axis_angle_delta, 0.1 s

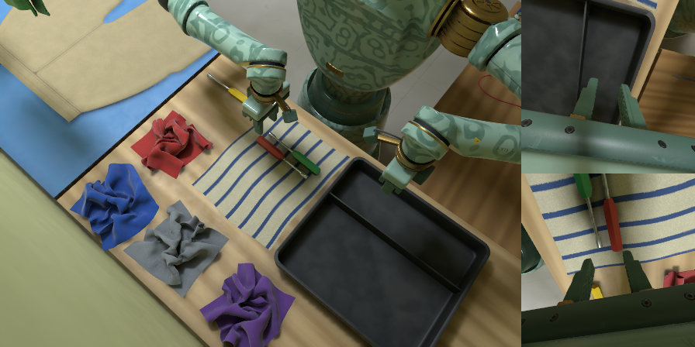R 445 -12 82, 0 2 -100, 100 -1 0, 41. L 415 309 150, -1 1 -100, -100 1 1, 30. Base. Camera 856 305 933, -32 -26 -91, -65 76 1

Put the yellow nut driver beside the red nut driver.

right position: -1.5 -3.9 0.3; rotation: -0.97 0.21 0.09 0.6; gripper: 4.4
left position: 0.0 0.0 0.0; rotation: 0.94 -0.34 0.05 0.1
base: 0.0 0.0 0.0
